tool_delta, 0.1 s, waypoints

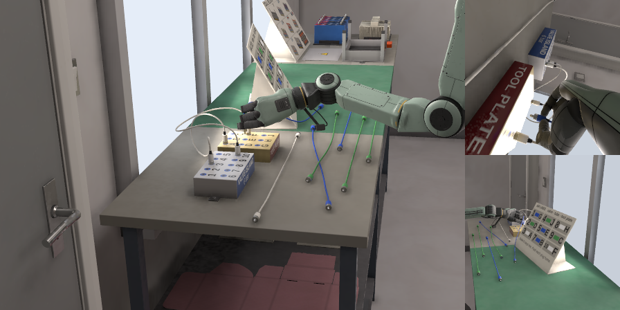R 7 588 1817, -76 39 52, -59 -8 -80, 0, tips 19 43 128, 24 69 131, 8 54 76, -14 52 67. Base. Camera 673, -1 35 94, 100 4 0

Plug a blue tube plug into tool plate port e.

R514499506500500500501t501507497i502492496m500500499r500500500 B500500499
